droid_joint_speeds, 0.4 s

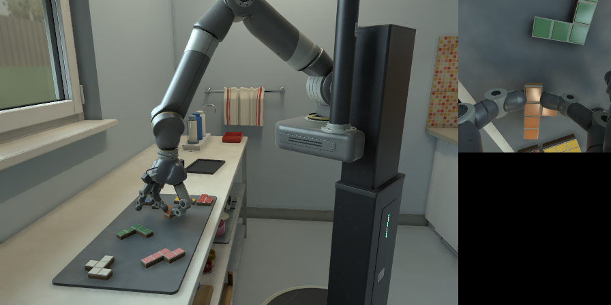R joints -59 45 5 107 -21 31 54, 312 468 51, 5 1 -100, 97 22 5, 16, tips 0 -22 158, 30 102 173, 0 17 160, -30 102 173. Torso joints 808. Camera -468 965 479, 69 -67 -26, -70 -72 -1

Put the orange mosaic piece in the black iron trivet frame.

[0.07, -0.15, 0.00, 0.18, 0.03, -0.18, 0.01, 0.99, 0.000, 0.000, 0.000, 0.000, -0.007, 0.002, 0.000, 0.000, 0.000, 0.000, -0.007, 0.002, 0.000]
